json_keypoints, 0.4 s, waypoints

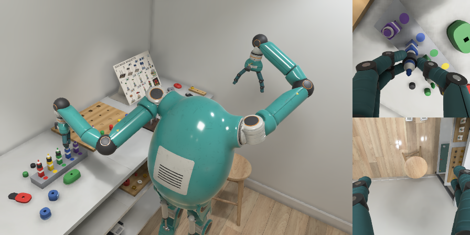R 361 -89 1233, 0 0 -100, 0 100 0, 126, tips 0 -75 146, 12 74 147, -12 74 147. L -281 591 908, 1 3 -100, -70 -71 -3, 14, tips 0 16 145, 12 -15 146, -12 -16 146. Base. Camera -1047 -434 1896, 74 39 -55, 52 -85 9
{"right": {"points": [361.1, -89.4, 1353.0, 361.0, -162.3, 1232.9, 361.2, -16.2, 1233.1], "thumb": [0.0, -74.9, 145.6], "index": [11.5, 73.6, 146.7], "middle": [-11.5, 73.6, 146.7]}, "left": {"points": [-282.4, 587.4, 1028.0, -293.3, 579.0, 907.6, -269.3, 603.4, 908.6], "thumb": [0.0, 15.9, 144.9], "index": [11.5, -14.9, 146.3], "middle": [-11.5, -15.8, 145.9]}, "base": [0.0, 0.0, 0.000]}

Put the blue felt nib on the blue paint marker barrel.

{"right": {"points": [361.2, -89.7, 1353.0, 361.2, -162.5, 1232.8, 361.4, -16.4, 1233.1]}, "left": {"points": [-281.8, 585.8, 1017.8, -288.4, 583.8, 897.6, -274.3, 598.1, 898.3], "thumb": [0.0, 3.9, 140.3], "index": [11.5, -5.2, 142.7], "middle": [-11.5, -8.2, 143.5]}, "base": [0.1, 0.0, 0.000]}
